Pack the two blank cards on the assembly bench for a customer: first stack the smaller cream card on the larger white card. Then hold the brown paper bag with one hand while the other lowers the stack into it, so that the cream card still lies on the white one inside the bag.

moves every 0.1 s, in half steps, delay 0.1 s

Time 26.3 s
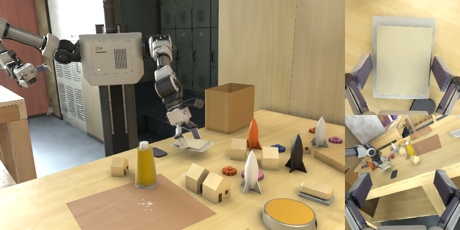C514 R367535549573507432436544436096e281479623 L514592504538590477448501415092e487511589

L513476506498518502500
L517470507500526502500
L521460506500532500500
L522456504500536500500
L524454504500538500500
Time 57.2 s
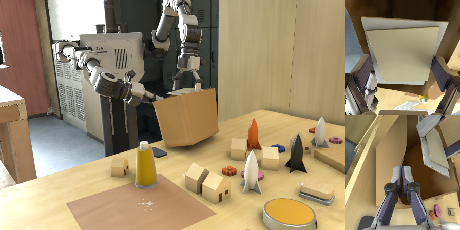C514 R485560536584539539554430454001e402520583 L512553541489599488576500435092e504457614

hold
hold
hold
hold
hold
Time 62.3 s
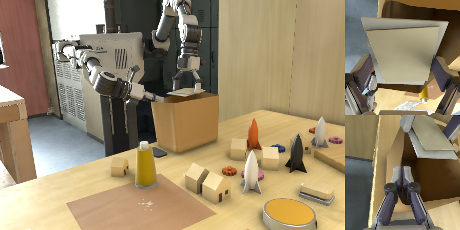C514 R485559536584539539553463424001e402519582 L512553541489599488576500435092e504457614

R497498508519508507500
R497498506513506504500
R495498505508504503500
R495498507504502503500
hold
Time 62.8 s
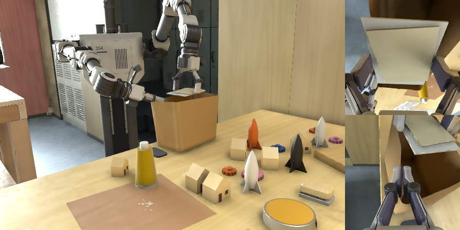C514 R485560536584539539550476417001e402520582 L512553541489599488576500435092e504457614

hold
hold
hold
hold
hold
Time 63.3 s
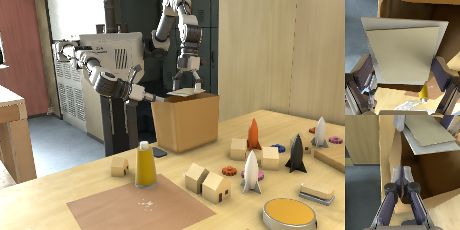C514 R485560536584539539550476417001e402520583 L512553541489599488576500435092e504457614

hold
hold
hold
hold
hold
hold
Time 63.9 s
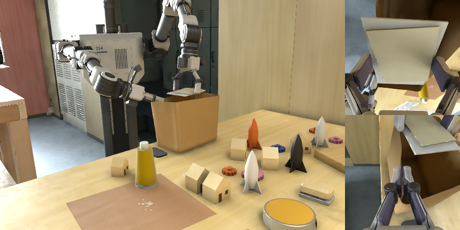C514 R485560536584539539550476417001e402520583 L512553541489599488576500435092e504457614

hold
hold
hold
hold
hold
hold
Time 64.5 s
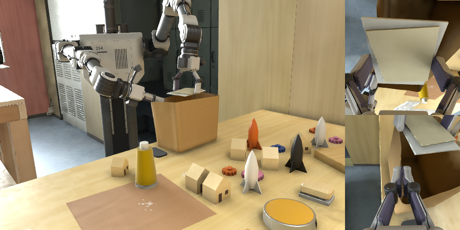C514 R485560536584539539550476417001e402520583 L512553541489599488576500435092e504457614

hold
hold
hold
hold
hold
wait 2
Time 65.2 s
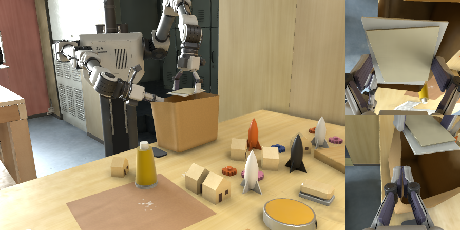C514 R485560536584539539550476417001e402520583 L512553541489599488576500435092e504457614

hold
hold
hold
hold
hold
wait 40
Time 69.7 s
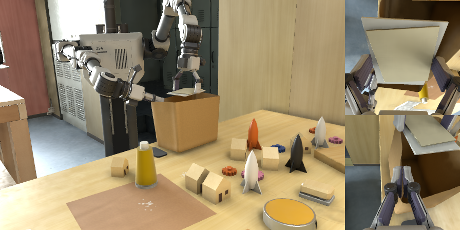C514 R485560536584539539550476417001e402520583 L512553541489599488576500435092e504457614

hold
hold
hold
hold
hold
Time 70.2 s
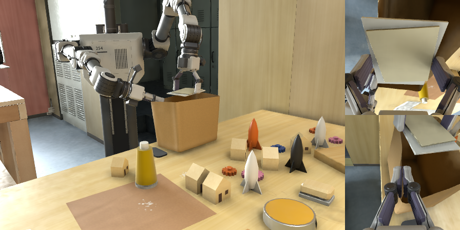C514 R485560536584539539550476417001e402520583 L512553541489599488576500435092e504457614

hold
hold
hold
hold
hold
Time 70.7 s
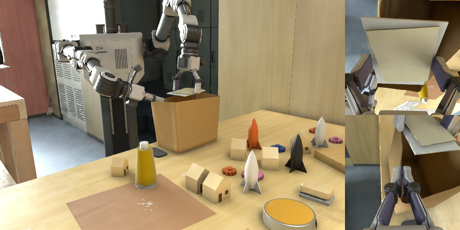C514 R485560536584539539550476417001e402520583 L512553541489599488576500435092e504457614

hold
hold
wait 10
L500498500500504498500
L502498498500510498500
L505500495500518500500
